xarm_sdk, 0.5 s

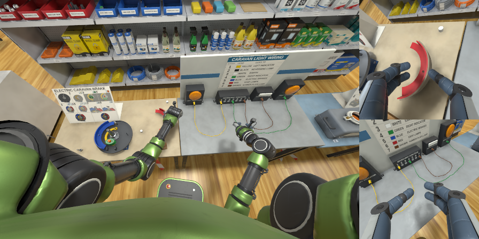R 494 -319 1106, 72 -27 -64, -35 -94 0, 21, tips 0 -19 145, 12 19 147, -12 18 147. L 624 158 934, 36 55 -75, 42 -82 -40, 36, tips 0 27 145, 12 -26 146, -12 -26 146. Base. Camera 99 7 1791, 49 6 -87, 12 -99 0
right.set_servo_cartesian([494.3, -319.0, 1105.8, 179.7, -50.0, -20.0])
right.set_gripper_position(139)
right.move_thumb(0.0, -19.3, 145.4)
right.move_index(11.5, 18.6, 146.8)
right.move_middle(-11.5, 18.1, 146.6)
left.set_servo_cartesian([624.1, 157.7, 934.1, -151.8, -31.8, 11.2])
left.set_gripper_position(240)
left.move_thumb(0.0, 26.9, 145.5)
left.move_index(11.5, -25.9, 146.3)
left.move_middle(-11.5, -25.6, 146.4)
base.move(0.0, 0.0, 0.0)

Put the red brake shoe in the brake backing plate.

right.set_servo_cartesian([494.3, -318.4, 1106.0, 179.7, -50.0, -20.0])
right.set_gripper_position(142)
right.move_thumb(0.0, -19.7, 145.0)
right.move_index(11.5, 19.0, 146.1)
right.move_middle(-11.5, 18.5, 146.3)
left.set_servo_cartesian([621.8, 161.7, 897.7, -151.8, -32.2, 10.8])
left.set_gripper_position(245)
left.move_thumb(0.0, 27.5, 145.4)
left.move_index(11.5, -26.3, 146.4)
left.move_middle(-11.5, -26.0, 146.4)
base.move(0.0, -0.2, 0.0)
